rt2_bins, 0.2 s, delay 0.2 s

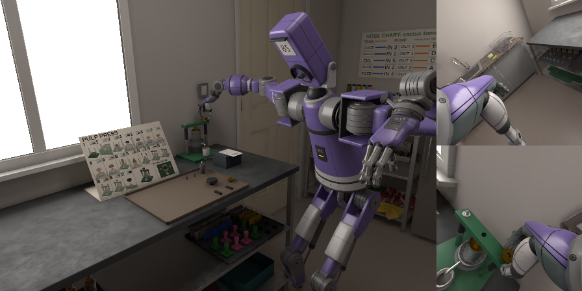R 177 -807 223, -1 0 -100, 52 -85 0, 33, tips 14 22 124, 24 70 125, 6 70 125, -10 40 63. L 329 453 321, 0 0 -100, -100 -9 0, 96, tips 15 12 123, 21 -106 124, 4 -106 125, -13 -107 122. Base. Camera 980 881 611, -44 -85 -29, -88 47 -3

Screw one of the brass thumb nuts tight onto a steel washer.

0 128 128 128 128 128 137 226 128 128 128 128 128 128 128 128 127 128 128 128 128 128 128 128 128 128 0 128 128 128 128 128 128 128 128 128 128 128 128 128 128 128
